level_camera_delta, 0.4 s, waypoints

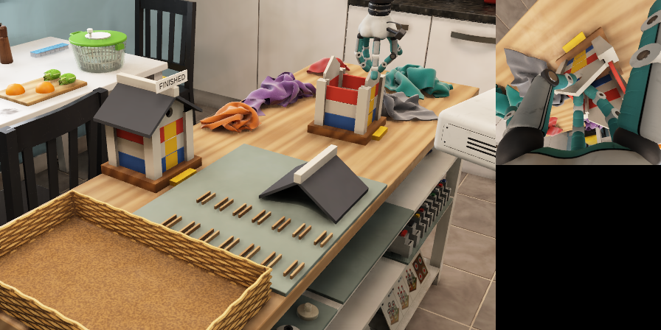R 360 493 1602, 3 100 4, -87 1 49, 20, tips 0 -18 146, 113 -37 129, 10 15 147, -11 15 147, -113 -37 129. Base. Camera 696, 1 45 89, 100 -1 0

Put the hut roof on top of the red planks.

R498465495499500501501t500499500i501500499m501501500r499501500l500500500 B500500500
